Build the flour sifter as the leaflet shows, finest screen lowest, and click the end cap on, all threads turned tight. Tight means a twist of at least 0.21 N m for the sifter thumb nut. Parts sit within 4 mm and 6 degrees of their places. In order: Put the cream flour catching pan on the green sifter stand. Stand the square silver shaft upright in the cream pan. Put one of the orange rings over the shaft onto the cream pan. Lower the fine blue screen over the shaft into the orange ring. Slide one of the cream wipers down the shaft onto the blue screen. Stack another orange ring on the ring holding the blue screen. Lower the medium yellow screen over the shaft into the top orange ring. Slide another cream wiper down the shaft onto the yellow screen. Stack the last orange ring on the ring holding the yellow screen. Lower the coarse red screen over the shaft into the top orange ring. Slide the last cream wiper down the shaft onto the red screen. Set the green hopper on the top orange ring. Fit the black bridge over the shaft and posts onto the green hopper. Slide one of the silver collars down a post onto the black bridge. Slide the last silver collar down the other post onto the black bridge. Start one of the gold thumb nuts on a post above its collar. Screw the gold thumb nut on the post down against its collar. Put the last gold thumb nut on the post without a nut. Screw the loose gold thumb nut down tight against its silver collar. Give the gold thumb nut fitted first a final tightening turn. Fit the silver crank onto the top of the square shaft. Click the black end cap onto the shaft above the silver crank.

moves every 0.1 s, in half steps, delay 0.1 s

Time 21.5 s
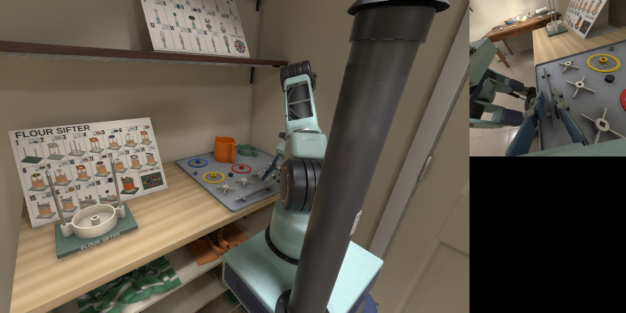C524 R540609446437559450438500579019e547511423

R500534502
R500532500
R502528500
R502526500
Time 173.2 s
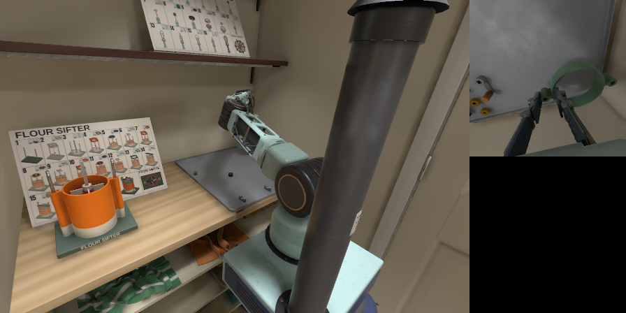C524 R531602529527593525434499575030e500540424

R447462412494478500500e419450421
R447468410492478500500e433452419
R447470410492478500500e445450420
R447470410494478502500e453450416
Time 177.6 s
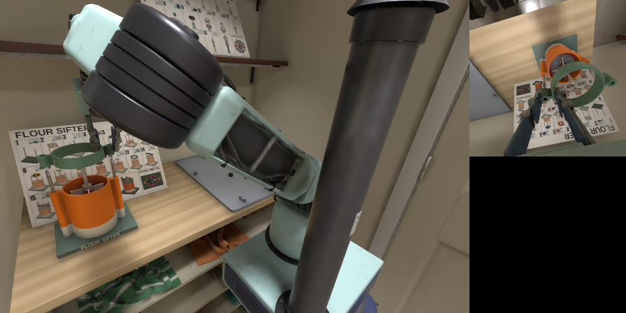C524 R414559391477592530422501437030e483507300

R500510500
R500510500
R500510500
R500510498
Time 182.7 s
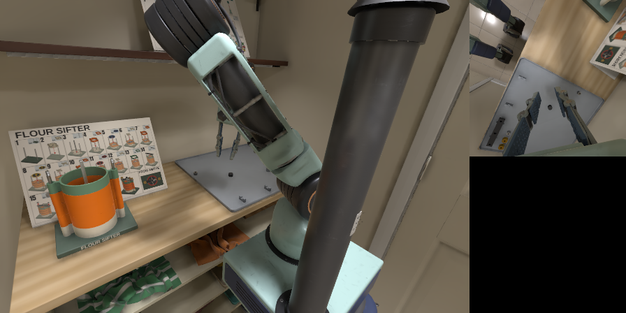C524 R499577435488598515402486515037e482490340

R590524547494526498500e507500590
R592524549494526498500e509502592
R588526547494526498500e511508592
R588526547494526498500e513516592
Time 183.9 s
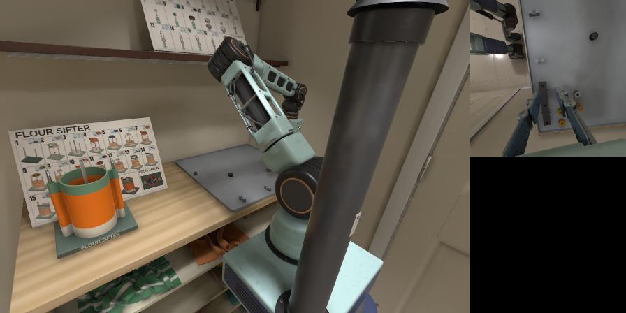C524 R559595465499600503428497569037e497502402

R574540539498522496500e543546564
R550544524500514498500e530538544
R522540512502506498500
R506524504502502498500
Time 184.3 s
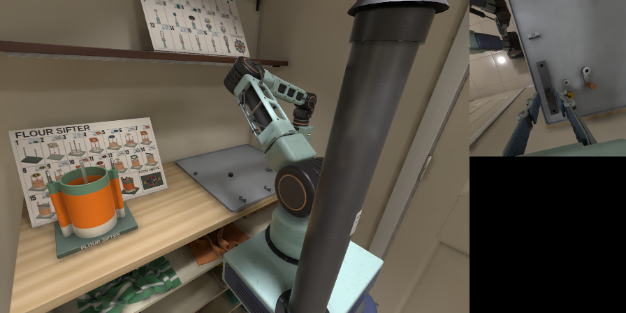C524 R573605472500600500438500578037e507513417

hold
hold
hold
hold
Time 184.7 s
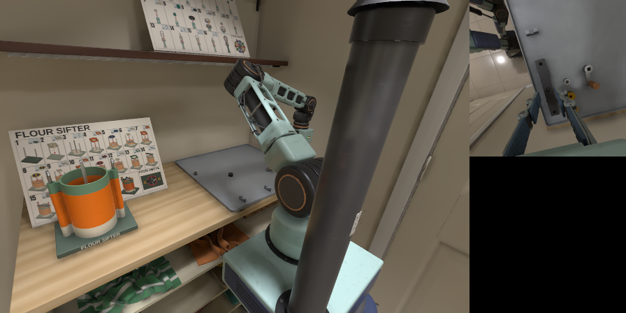C524 R573606472501600501438500578037e507514417

R498514502
R498528502
R500532500
R502530500
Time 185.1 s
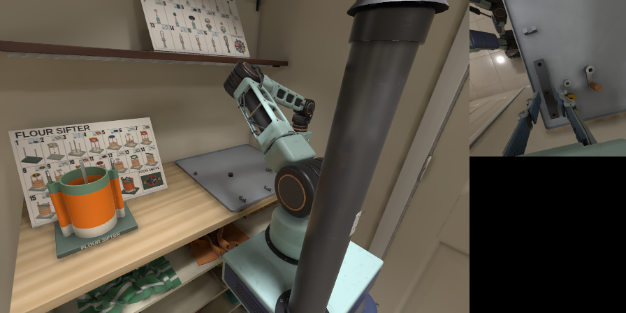C524 R573610472501600501438500578037e507516418

R500530500
R500526500
R500514498
R500504498
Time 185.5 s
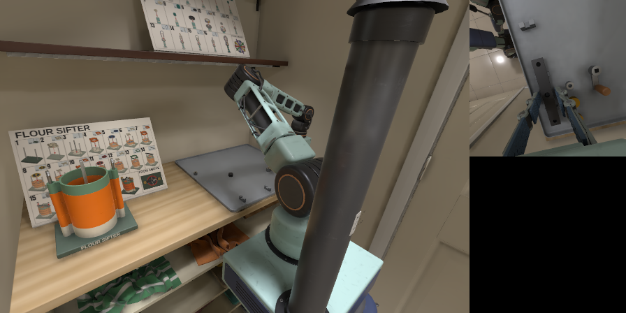C524 R573615473501600501438500578037e507518420

hold
R500500500500500500463
hold
hold
hold
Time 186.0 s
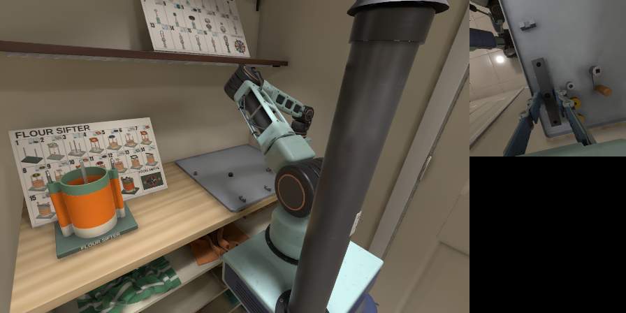C524 R573616472501600501438500578029e507518420

hold
hold
hold
hold
R498472500e496494494
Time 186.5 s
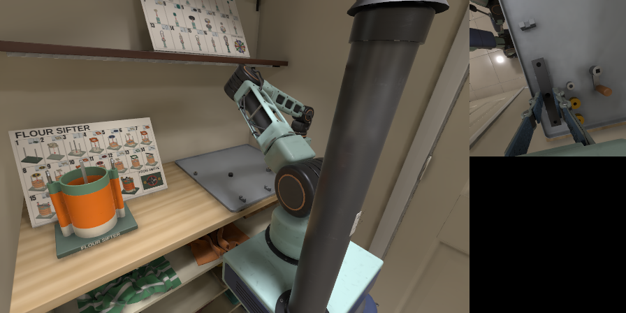C524 R573616472501600501438500578025e507518420

R494444498e490480484
R474430486
R450434474
R428442463
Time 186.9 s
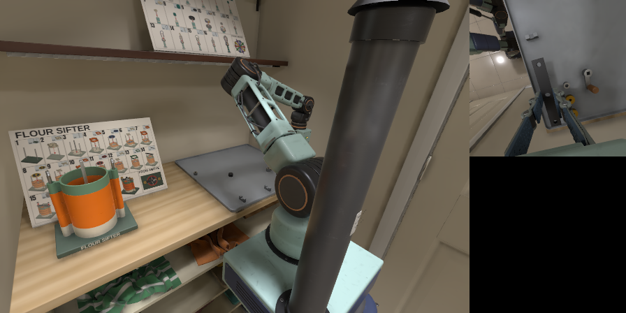C524 R567602469501600502438499578025e502510412

R418454455e441468432
R412464451e439476428
R410470451e443478424
R410472451e447482422
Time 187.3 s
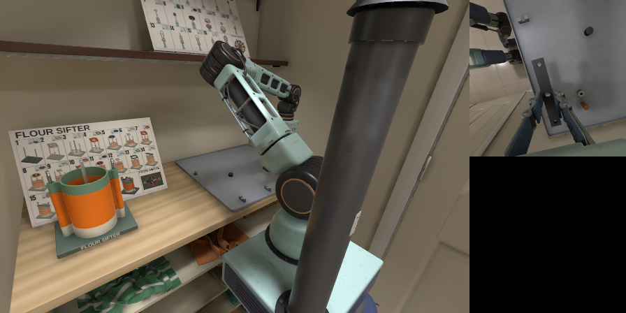C524 R548593459501600502438499578025e489504396

R410474451e453486420
R410476451e457488418
R408474451e461492416
R408474451e465496416
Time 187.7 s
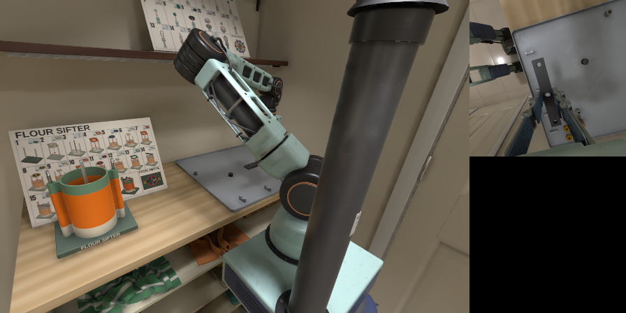C524 R531588450501600502438499579025e481501381

R408474451e469500416
R410476451e473504420
R410476453e477506420
R410474453e481510424
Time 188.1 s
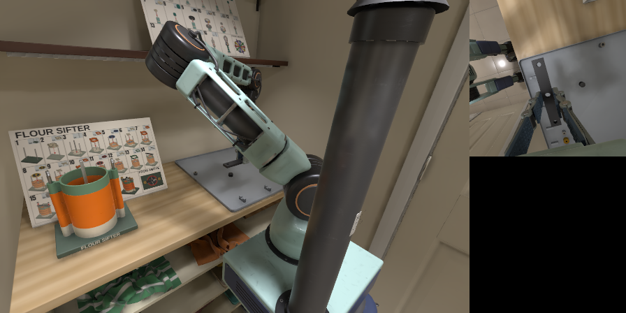C524 R508582438501600502438499578025e472502357

R408474451e485512424
R410474451e491512428
R408474451e493514432
R410474451e494514438
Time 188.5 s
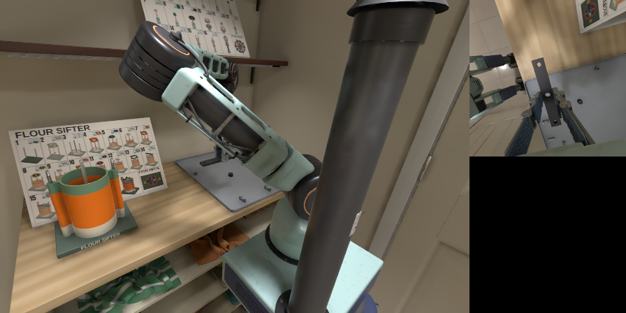C524 R490577429500600502438499578025e469504344

R410476453e498514444
R408474453e500512450
R410474451e500514454
R410474451e500512460
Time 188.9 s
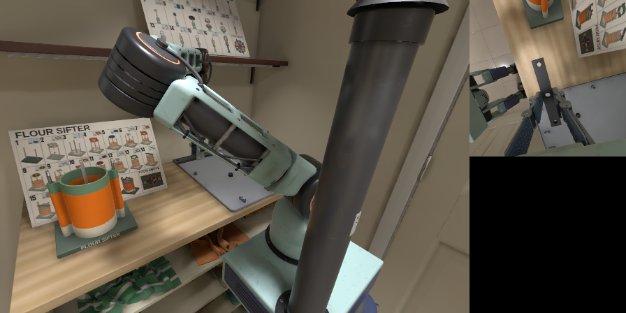C524 R470571418500600502438499578025e468508331

R410474451e502512466
R410474453e502510472
R408474451e502510478
R410474451e502504484
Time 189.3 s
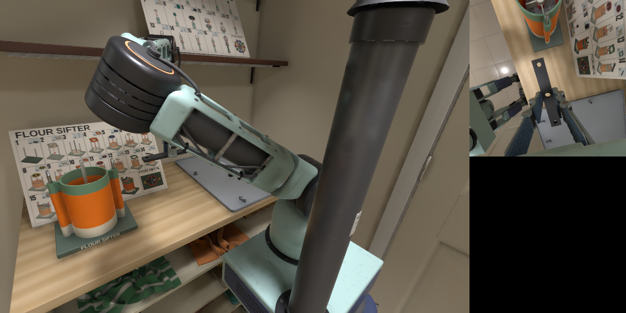C524 R450565407500600502438499578025e468511323

R408474451e512486490
R408476453e512484498
R408476451e510484504
R408478451e508484510
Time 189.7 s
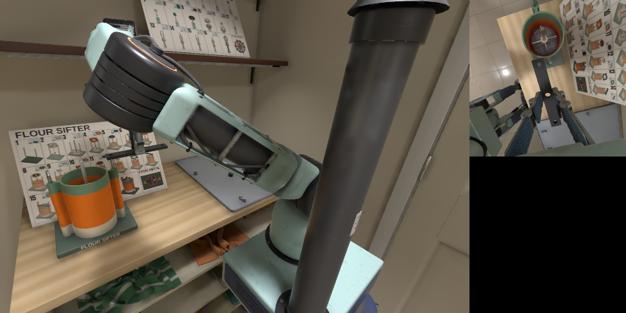C524 R427559395501600501438499578025e470509321

R408482451e500492516
R410490453e496494522
R414498455e490502524
R428506463
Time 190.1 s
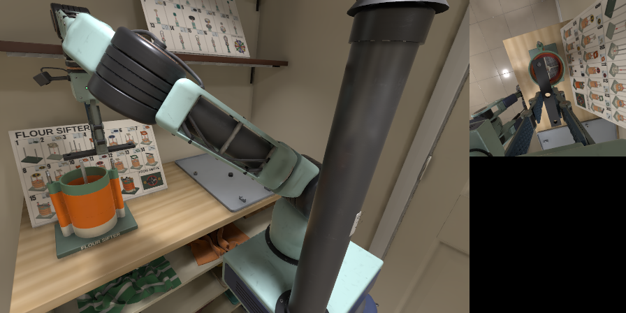C524 R408556385501600501438499578025e469509325

R448512476
R474508488
R492502498
hold
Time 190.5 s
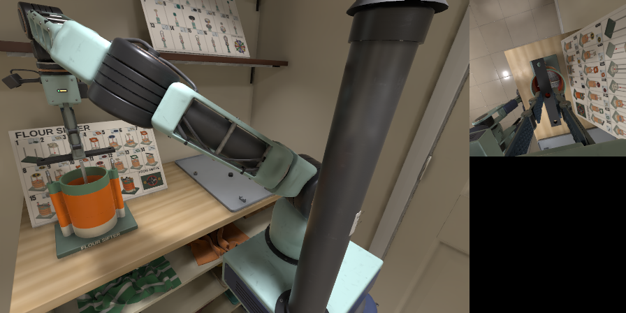C524 R400558381500600501438499578025e467511327

hold
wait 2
R500502502
R500508502
R500512500
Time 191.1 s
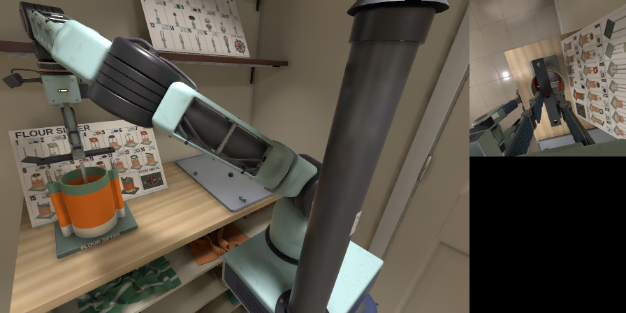C524 R400559381499600501438499578025e467511327

R500512500
R502510500
R502510500
R500512500
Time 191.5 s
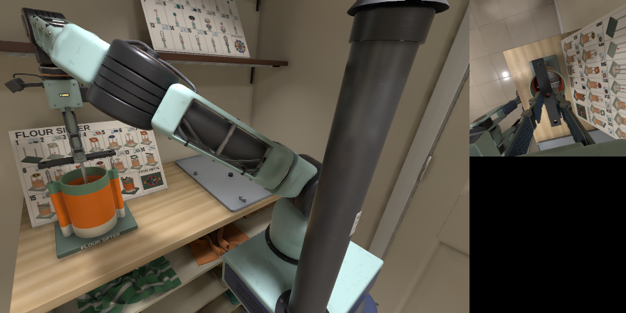C524 R400561381499600501438499578025e467511326

R500512500
R500512500
R500510500
R500510500
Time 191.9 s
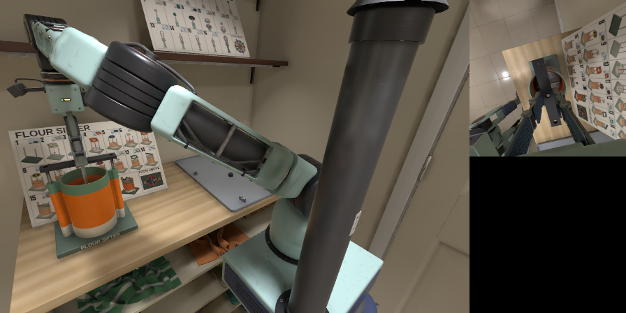C524 R401564381499600501438499578025e466512325

R500512500
R500512500
R500510500
R500510500
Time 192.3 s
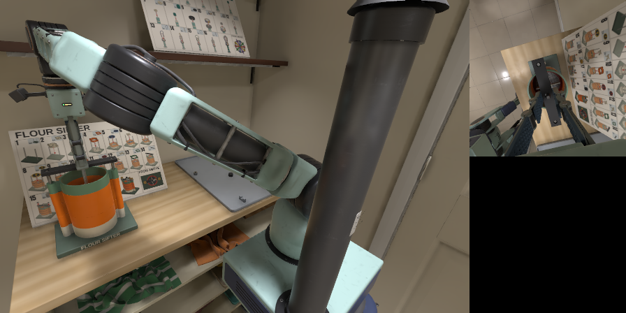C524 R401566381499600501438499578025e466513325

R500510500
R500512500
R500512500
R500510500
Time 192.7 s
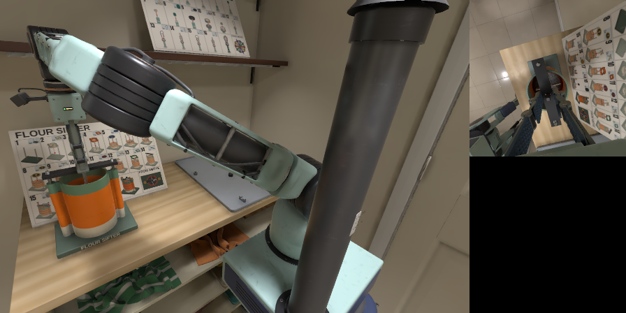C524 R400568381499600501438499578025e466513324

R500510500
R500512500e496512494
R500512500
R500508500
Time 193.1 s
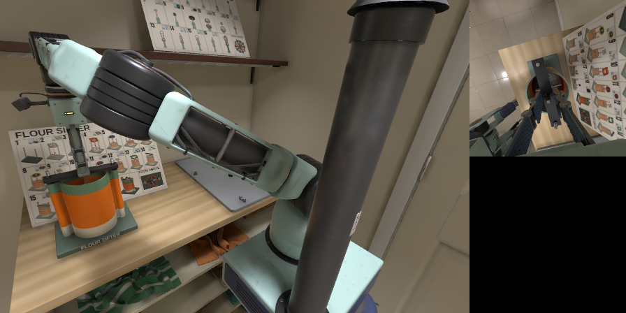C524 R400571381499600501438499578025e465515323

hold
hold
hold
R500500500500500500512
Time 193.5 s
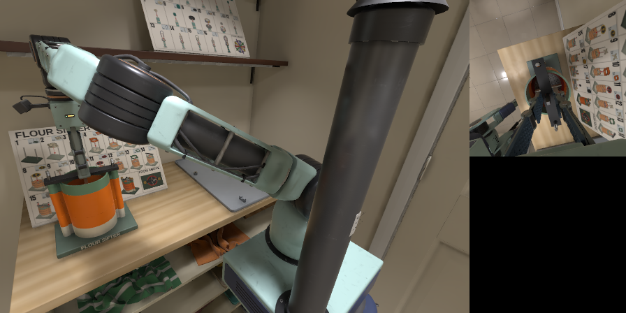C524 R400572381499600501438499578025e465516323

hold
hold
hold
hold
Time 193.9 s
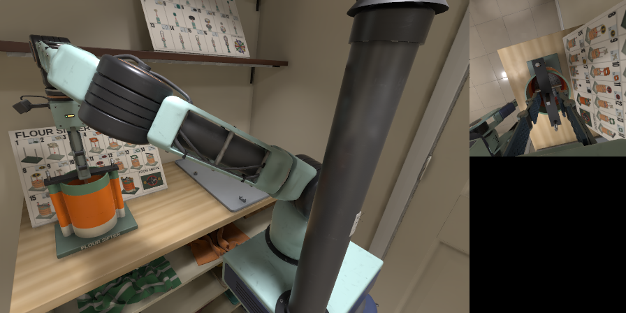C524 R400572381499600501438499578038e465516323

hold
R500472500
R502444500
R514424500
R530424498500498500500
